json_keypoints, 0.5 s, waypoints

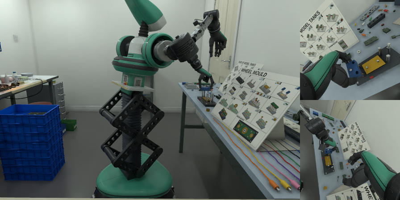R 336 -346 1125, 0 0 -100, 97 26 0, 55, tips 15 12 125, 23 81 125, 7 82 126, -10 40 66, -21 39 59. L 460 -182 893, -3 -2 -100, -86 52 1, 52, tips 14 -14 125, 24 -80 125, 6 -81 125, -10 -43 56, -22 -42 51. Base. Camera -585 -1163 1164, 50 83 -26, 86 -51 2
{"right": {"points": [335.2, -345.6, 1244.6, 299.6, -355.3, 1124.5, 371.7, -336.0, 1124.7], "thumb": [14.9, 11.8, 124.6], "index": [23.3, 81.1, 125.4], "middle": [6.8, 81.7, 125.6], "ring": [-10.2, 40.2, 66.0], "little": [-21.2, 39.3, 59.4]}, "left": {"points": [464.2, -179.0, 1013.2, 429.7, -163.3, 893.9, 491.0, -200.3, 892.8], "thumb": [14.3, -13.7, 124.5], "index": [23.6, -80.1, 125.4], "middle": [6.4, -80.5, 125.2], "ring": [-10.3, -42.6, 55.7], "little": [-21.9, -41.7, 51.2]}, "base": [0.0, 0.0, 0.000]}

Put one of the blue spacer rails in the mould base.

{"right": {"points": [334.7, -345.4, 1244.8, 299.2, -355.1, 1124.7, 371.2, -335.8, 1124.9], "thumb": [15.0, 11.9, 124.6], "ring": [-10.3, 40.3, 65.8], "little": [-20.9, 39.3, 59.4]}, "left": {"points": [464.0, -179.1, 981.4, 435.8, -167.3, 861.9, 484.7, -196.8, 861.1], "thumb": [18.3, -51.7, 113.5], "index": [22.0, -60.2, 121.4], "middle": [5.4, -62.3, 120.4], "ring": [-10.7, -42.1, 55.9], "little": [-21.2, -40.8, 52.1]}, "base": [0.1, -0.1, 0.000]}
